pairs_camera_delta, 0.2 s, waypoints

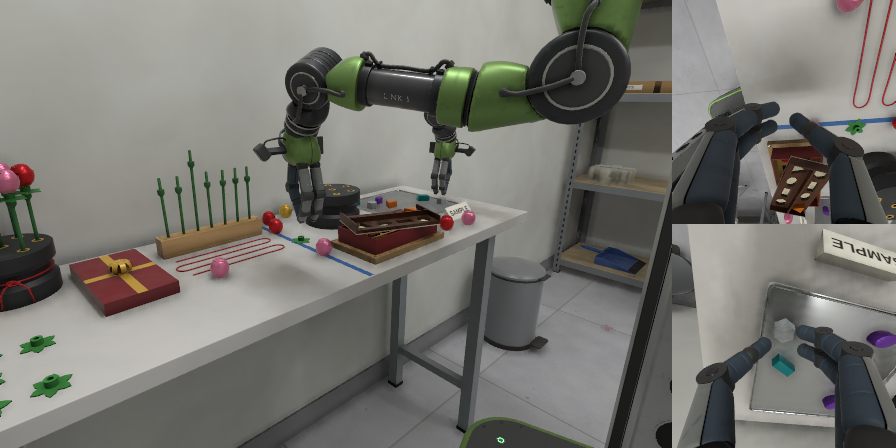R 315 -106 1236, -1 96 28, -50 23 -83, 27, tips 0 -23 146, 12 22 146, -12 22 146. L -58 -22 753, 3 96 28, -49 -23 84, 11, tips 0 15 145, 12 -13 146, -12 -14 147. Base. Camera 334, -1 -95 -31

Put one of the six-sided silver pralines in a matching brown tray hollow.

R: position x=+0 y=+17 z=+5 grip=-1 thumb thumb_x=+0 thumb_y=+0 thumb_z=+0 index index_x=+0 index_y=+0 index_z=+0 middle middle_x=+0 middle_y=+0 middle_z=+0 | L: position x=+1 y=-1 z=+0 grip=+1 thumb thumb_x=+0 thumb_y=-1 thumb_z=+0 index index_x=+0 index_y=+0 index_z=+0 middle middle_x=+0 middle_y=+0 middle_z=+0 | base forward=+0 left=+1 turn_left=+0.0
